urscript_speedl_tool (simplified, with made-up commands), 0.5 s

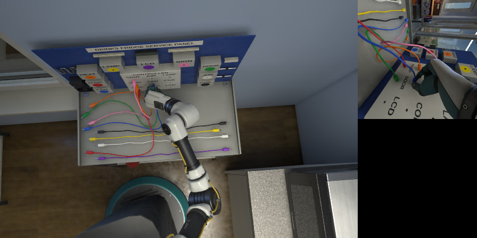R -100 1112 318, -12 61 78, -99 -3 -13, 0, tips 17 38 123, 16 59 126, 7 45 62, -10 43 56, -22 42 51. Base. Camera 1270, 0 98 18, 100 0 0

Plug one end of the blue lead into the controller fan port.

speedl(in_tool([-0.008, -0.004, 0.012, 0.00, 0.00, 0.00]), a=5)
rq_move(255)
set_thumb([-0.003, 0.000, -0.001])
set_index([0.000, -0.001, -0.002])
set_middle([0.000, 0.000, 0.000])
set_ring([0.000, 0.000, 0.000])
set_little([0.000, 0.000, 0.000])
set_base([0.000, 0.000, 0.000])
